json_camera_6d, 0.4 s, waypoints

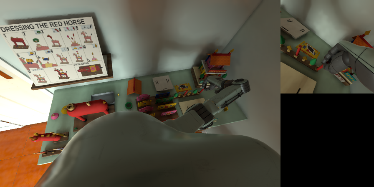R 521 -47 853, 0 43 90, -20 -89 42, 0, tips 20 46 148, 31 62 149, 8 66 150, -14 49 72. Base. Head -19 60. Camera 840, 0 -49 -87
{"arm": {"position": [0.521, -0.047, 0.853], "rotation": [-0.981, 0.178, -0.083, -0.196, -0.886, 0.420], "gripper": 0.000, "thumb": [0.020, 0.046, 0.148], "index": [0.031, 0.062, 0.149], "middle": [0.008, 0.066, 0.150], "ring": [-0.014, 0.049, 0.072]}, "base": [0.000, 0.000, 0.000], "head": [-0.333, 1.054]}

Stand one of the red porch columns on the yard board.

{"arm": {"position": [0.525, 0.031, 0.798], "rotation": [-0.981, 0.173, -0.091, -0.195, -0.891, 0.409], "gripper": 0.000, "thumb": [0.021, 0.055, 0.145], "index": [0.030, 0.058, 0.148], "middle": [0.008, 0.059, 0.147], "ring": [-0.014, 0.050, 0.068]}, "base": [0.000, 0.000, 0.000], "head": [-0.333, 1.054]}
